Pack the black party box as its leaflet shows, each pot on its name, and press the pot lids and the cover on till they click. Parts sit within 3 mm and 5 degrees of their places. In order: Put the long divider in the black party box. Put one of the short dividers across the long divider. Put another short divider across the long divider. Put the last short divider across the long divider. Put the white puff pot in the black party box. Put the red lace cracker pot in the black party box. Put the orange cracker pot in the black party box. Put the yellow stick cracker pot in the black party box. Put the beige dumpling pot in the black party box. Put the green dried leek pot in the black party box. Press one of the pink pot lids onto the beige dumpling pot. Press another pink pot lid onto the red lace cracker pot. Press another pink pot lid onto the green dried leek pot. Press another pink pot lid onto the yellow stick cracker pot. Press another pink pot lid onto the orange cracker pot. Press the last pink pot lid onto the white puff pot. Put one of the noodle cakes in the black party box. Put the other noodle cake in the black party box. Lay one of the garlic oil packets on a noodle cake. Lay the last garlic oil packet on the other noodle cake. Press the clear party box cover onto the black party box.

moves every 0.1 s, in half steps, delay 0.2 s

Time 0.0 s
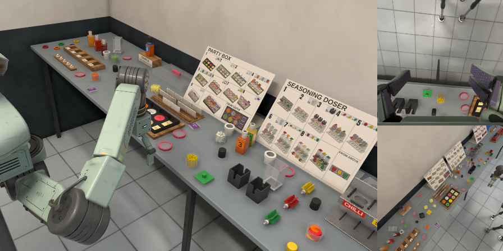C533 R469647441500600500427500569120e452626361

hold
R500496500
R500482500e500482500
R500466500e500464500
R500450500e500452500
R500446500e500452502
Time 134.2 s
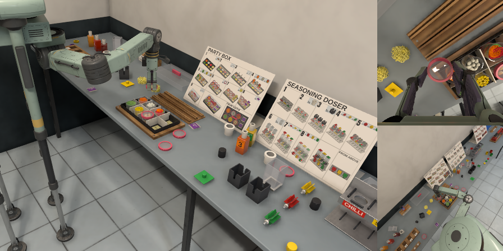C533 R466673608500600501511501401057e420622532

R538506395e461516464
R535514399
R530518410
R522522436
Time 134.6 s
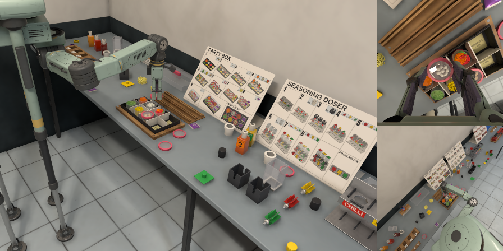C533 R473674585500600501511501401057e411624523

R514526459
R508524481
R505516490
hold
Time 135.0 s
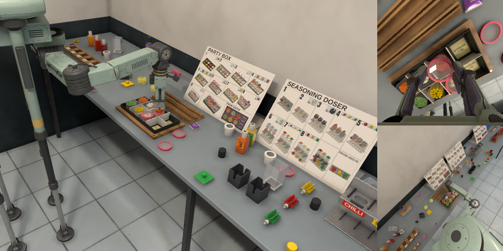C533 R478678573500600500511500401057e406628519

R500502500
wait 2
R500502502
R498506502
R498510502
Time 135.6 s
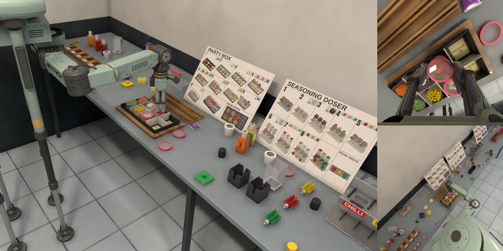C533 R478680572500600500511500401057e406628519

R498512500
R500512500
R500512500
R500512500
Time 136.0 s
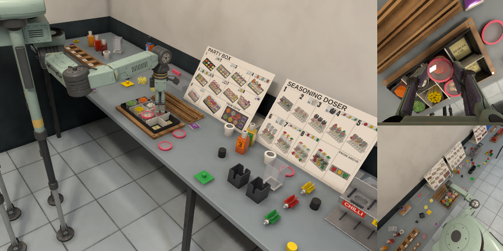C533 R478681573500600500511500401057e406629519

R500512500
R500510500
R500512500
R500516500
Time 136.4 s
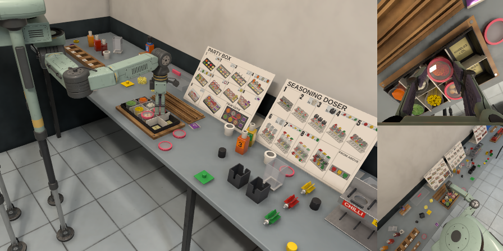C533 R478684573500600500511500401057e406630519

R500520500
R502502500500500500500
R500502500
R500502500
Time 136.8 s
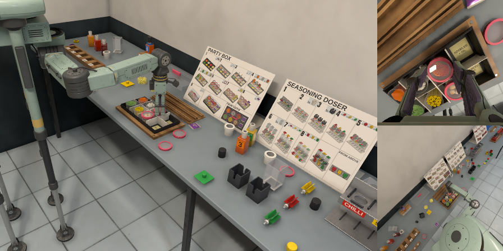C533 R478684573501600500511500401057e406631519

hold
hold
hold
R500500500500500502510
R500500500500500502506
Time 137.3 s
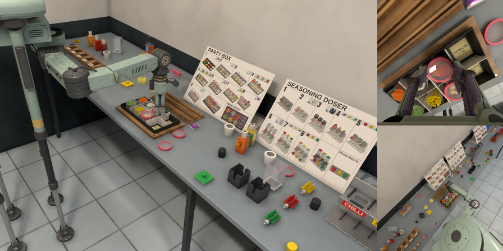C533 R478684573501600500511500401057e405631519

hold
hold
hold
hold
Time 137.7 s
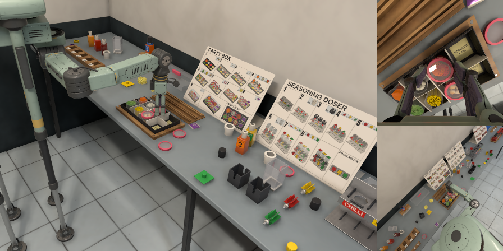C533 R478684573500600500511500401063e406630519

R498478502
R491456509500500500507
R471452534
R449466558500498500500
R433480574
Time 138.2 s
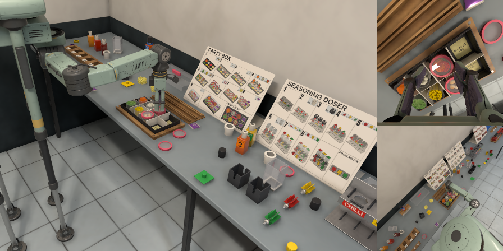C533 R477678574500600500511500401066e406628519

R429492578500498500500
R424498584
R426500584502496500500
R426502582502496502500e524500518
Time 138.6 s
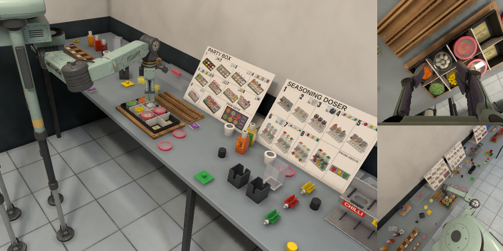C533 R462675589501600500512499401070e406624519

R424502586500496502500
R424502586500496502500
R426500584
R424500586502496502500
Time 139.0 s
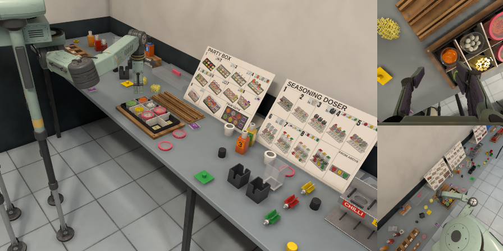C533 R447675607501600499515499401070e410623523

R426500584502496500500
R426500584502496500500
R428500582502496502500e554488571
R424502582502496502500
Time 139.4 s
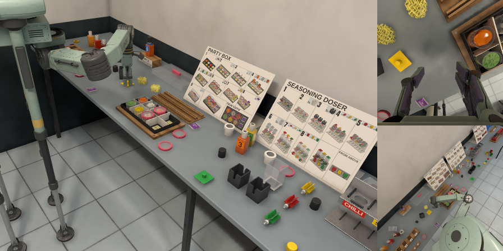C533 R431675624501600500517499402070e420619533

R424502582502496502500
R420500581500494500500
R419500577
R415500573502496500500
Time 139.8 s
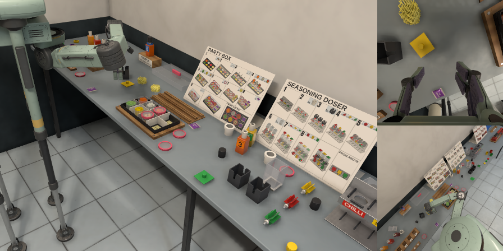C533 R415675641500600500520500402070e431615550

R412500568502496502500
R412500564502496502500e520484614
R406500564502496502500e511484623
R404500558e503486621
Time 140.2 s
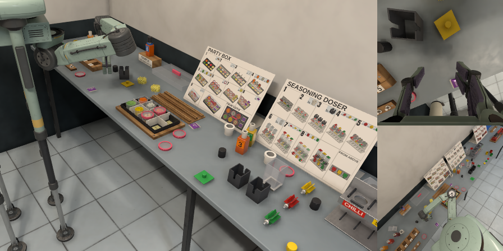C533 R397675656501600499523499403070e438608573

R401500553500496500500e504512629
R399500549e494516634
R399502547502496502500
R406502542
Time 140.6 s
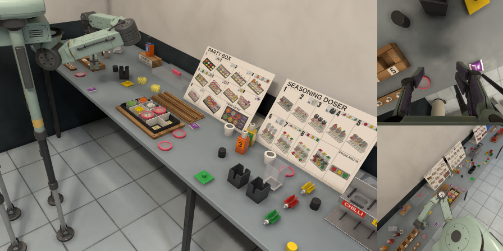C533 R377675667501600499526499403070e439606599

R416500537
R437498528
R454500520500498500500
R477500510
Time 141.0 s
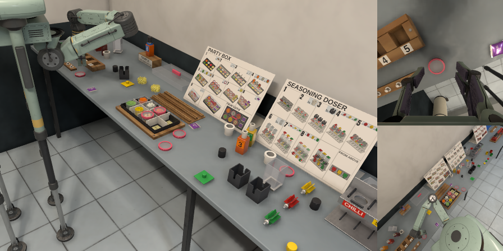C533 R359675676500600500527500404070e433605623

R492500503
hold
hold
R500518500
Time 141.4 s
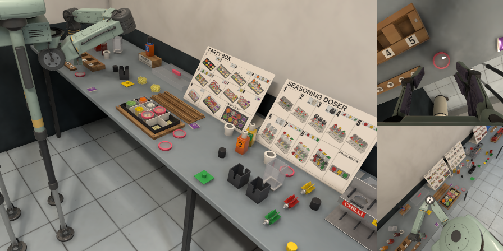C533 R354675678501600500528499404070e430603630

R502536498
R505554494
R505560492e512532505
R502554496
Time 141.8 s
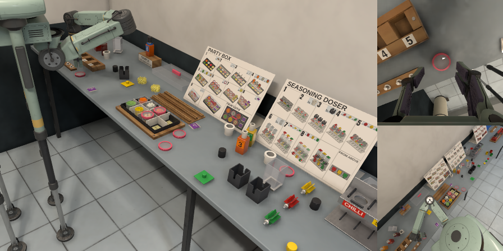C533 R354680677501600500528500404070e430605631

R500548498
R500536500
R500526500
R500514500
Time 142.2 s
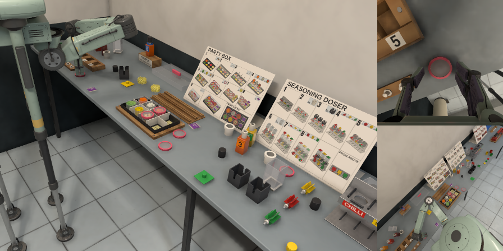C533 R355691677500600500528500404070e431610633

hold
hold
hold
R500500500500500502470
hold
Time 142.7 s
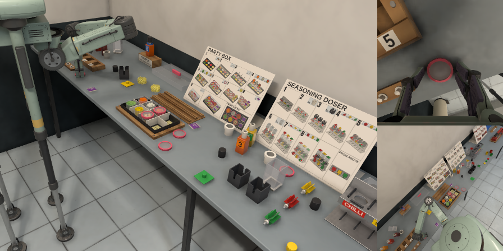C533 R355694677500600500528500404070e431612634

hold
hold
hold
hold
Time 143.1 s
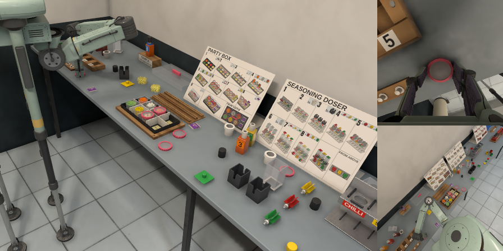C533 R355694677500600500528500404058e432612633

hold
hold
R500476500
R500450500
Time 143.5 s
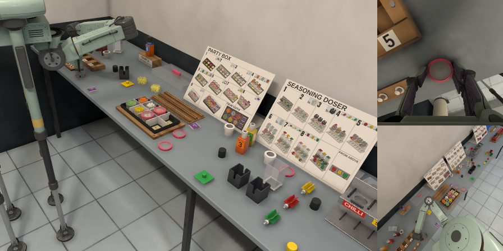C533 R355694677500600500528500404057e432612633

R504424500
R512414495500502500500
R544426484500504500500
R577446471500506500500e533494403
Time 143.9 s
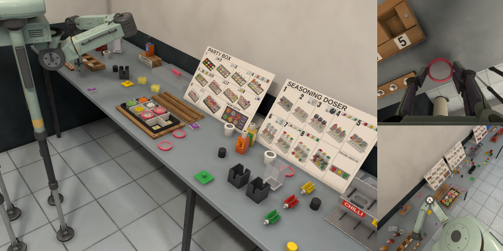C533 R355683677500600500528500404057e432608630

R602470463500508500500e539514383
R606486461498510500500
R608494460498510498500
R608496458498510498500
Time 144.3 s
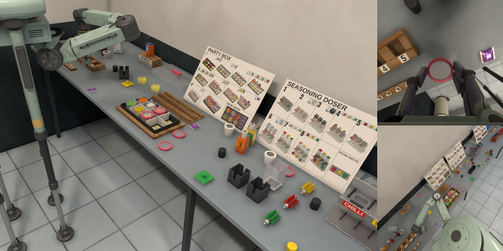C533 R371673671499600501523501403057e437606612

R606496457500510500500
R604496455500512500500
R601498449500512498500e491526395
R600498443498512498500e485524398
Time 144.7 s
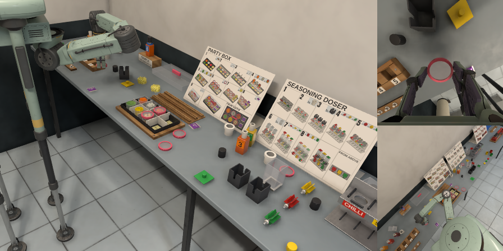C533 R393671662499600501516501401057e441610587

R588500434498512498500e477522400
R581500421498514498500
R568504412500514498500
R559508407500512500500
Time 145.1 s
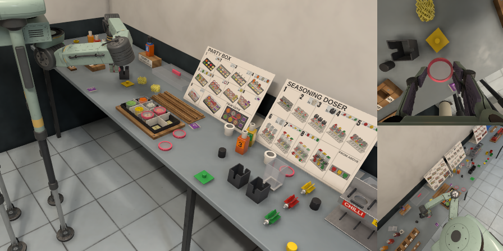C533 R413671649499600501507501400057e438615565

R551512402498512500500
R547514400498512500500e436530404
R546516396498512500500e430536407
R544516395498510500500
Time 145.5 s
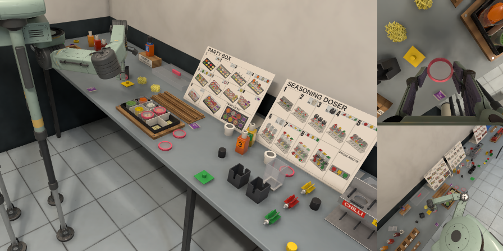C533 R425673630500600501498501400057e427620542

R542516395498510500500
R539518397498510500500
R539518397500510500500
R534516409498508498500
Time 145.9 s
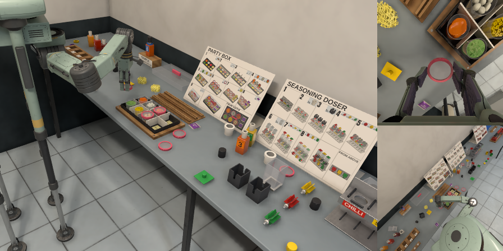C533 R434676608499600501490501400057e412627524

R528512430
R521508450498502500500
R513504471500502500500
R505502484
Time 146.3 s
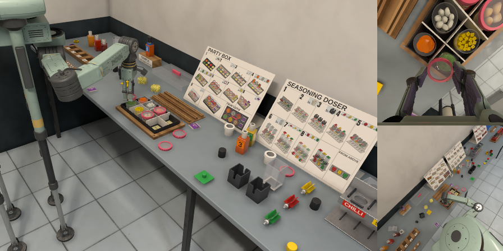C533 R441679590500600500486500401057e397631513

R503502492
hold
hold
hold
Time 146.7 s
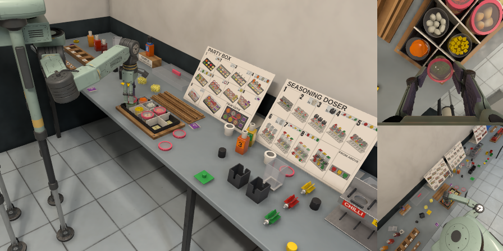C533 R442680587500600501485501401057e394632512

R500502502
R498506502
R498510502
R500510500
R500510500
R500510500
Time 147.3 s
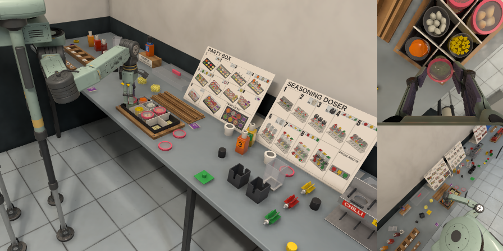C533 R442681587500600501485501401057e394633512

R500512500
R500512500
R500510500
R500512500
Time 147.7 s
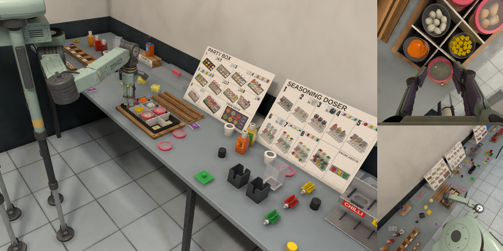C533 R442683587500600501485500401057e394634512

R500516500
R500500500
hold
hold
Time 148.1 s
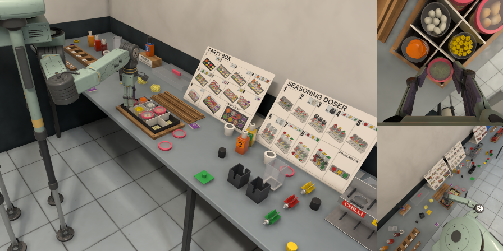C533 R442684587500600500485500401057e394634512

R500500500
hold
hold
R500500500500500500510
R500500500500500500505
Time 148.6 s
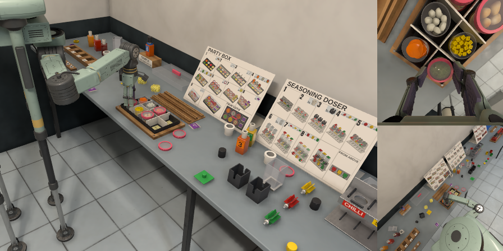C533 R442684587500600501485500401057e394634512

hold
hold
hold
hold
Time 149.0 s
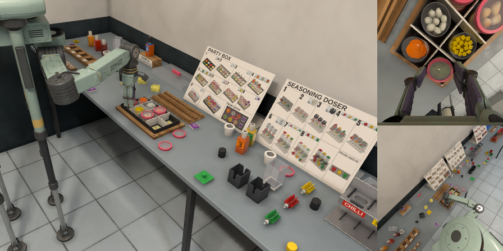C533 R442684587500600500485500401062e394634512

R502476496
R511456491500500500507
R537454471e496454502
R567466452e496446504
R586482435e502468504
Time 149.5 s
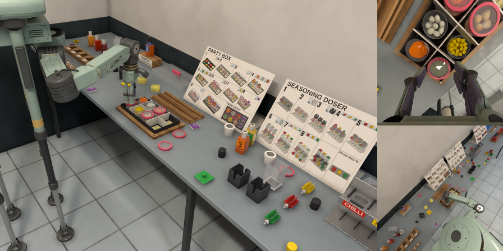C533 R444678586500600501485501401063e394632512

R593492430e510494505
R593500428e517506508
R593502428e525506512
R595502428
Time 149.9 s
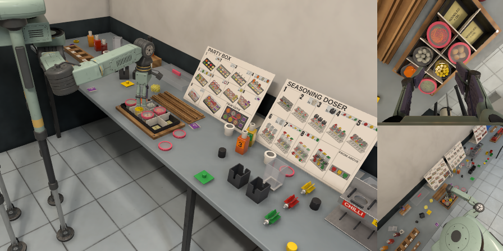C533 R461675573499600501485501401069e394625513

R593502430
R593502428
R593504430
R588502434
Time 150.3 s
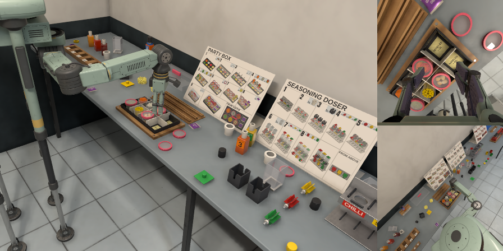C533 R481675558499600501485501401069e401626516

R580502439
R563502451
R545502468
R524502484
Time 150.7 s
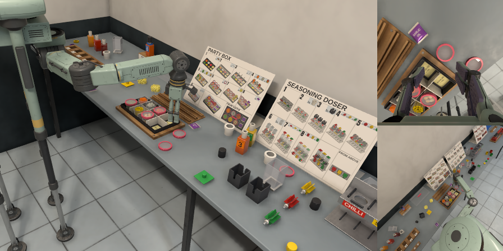C533 R498675545499600501485501401069e410626523

hold
hold
hold
R500518500
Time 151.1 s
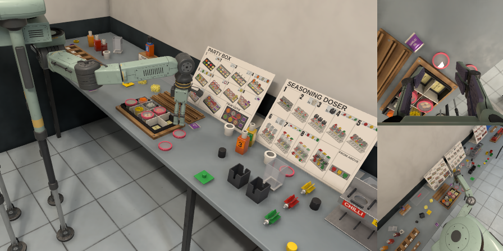C533 R502675542500600501485501401069e414626526

R500536500498500500500
R500554498
R500560500
R498558498
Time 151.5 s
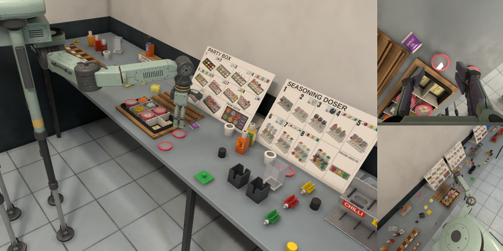C533 R502680542500600500485500401069e414627526

R500548500
R500536500
R500526500
R500518498
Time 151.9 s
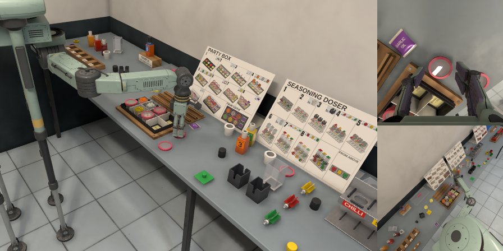C533 R502691541500600500485500401069e414633525

hold
R498516496
hold
R498512496
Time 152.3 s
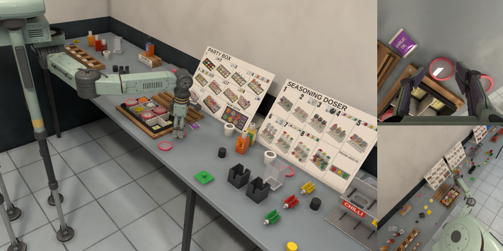C533 R503692542500600502485502401070e414634525

R498492496
R498468496
R500440498
R500424500
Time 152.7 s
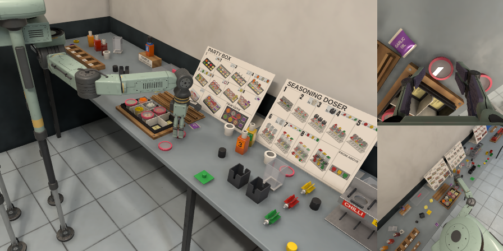C533 R502691541500600501485501401069e414634525

R500432500
R500452500
R500474500
hold
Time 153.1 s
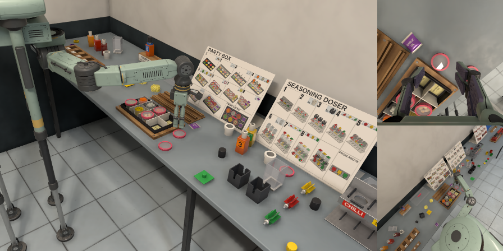C533 R502677541500600500485500401069e414627525

hold
hold
R500518500
R500538500
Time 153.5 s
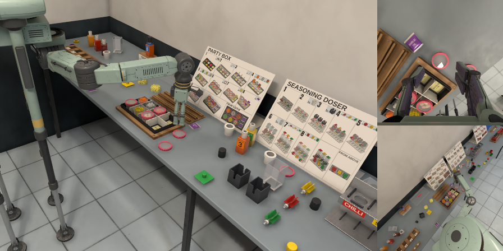C533 R502675541500600500485500401069e414625526

R500556500
R500560500
R500558500
R500548500
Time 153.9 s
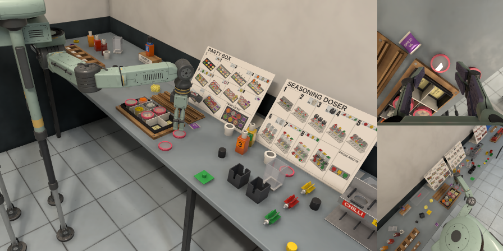C533 R502684541500600500485500401069e414628525

R500536500e499528494
R500528500e496520498
Re498514498
R498518496
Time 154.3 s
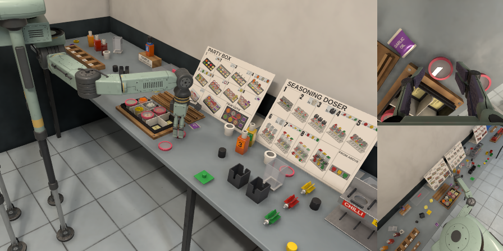C533 R502692542500600500485500401070e414634525

hold
hold
R498494496
R498470496
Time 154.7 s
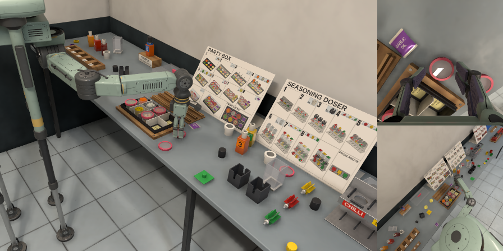C533 R503692542501600502485502401070e414635525

R500440498
R500422500
R500432500
R500452500
